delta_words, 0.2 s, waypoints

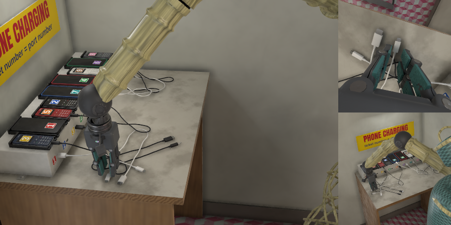R -205 770 979, 2 99 11, -98 0 19, 24. Base. Camera 802, -2 52 85, 100 4 0

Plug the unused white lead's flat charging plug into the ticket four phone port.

R right 1 down 11 tipaway 0 open 1 B500500500
